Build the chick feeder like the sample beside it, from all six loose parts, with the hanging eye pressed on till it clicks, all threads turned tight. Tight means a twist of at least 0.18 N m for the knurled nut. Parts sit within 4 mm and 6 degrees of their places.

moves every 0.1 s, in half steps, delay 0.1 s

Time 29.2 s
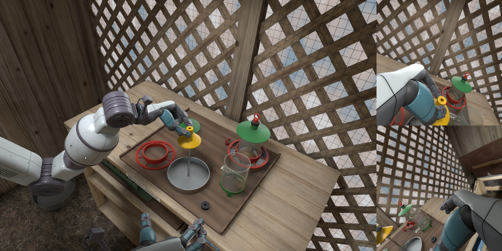C540 R487648334514547587599500484119t521486652i530630654m506630655e429622180 L499639414573565480476498403007t522461652i524424655m509444579e371686400

hold
hold
L498522499
L498548499e465514493
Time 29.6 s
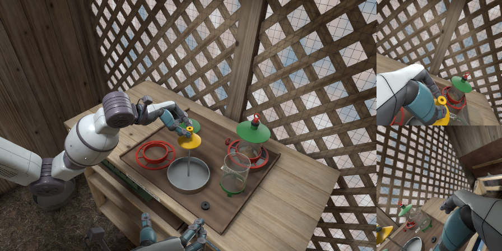C540 R487648334514547587599500484119t521486652i530630654m506630655e429622180 L499639414573565480476498403007t523461652i524424655m509444579e370686400

L498574499e449520491
L498578499e446520489
L498586499e444520485
L498586499e446518485
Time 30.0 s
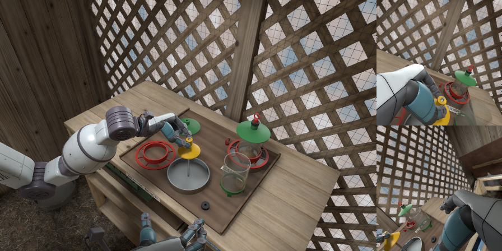C540 R487648334514547587599500484119t521486652i530630654m506630655e429622180 L499657414573565480476498403007t523461653i525424655m509444579e359691398

L498586499e449516484
L498586499e452514484
L498582499e458512483
L498578499t502486496e464510485
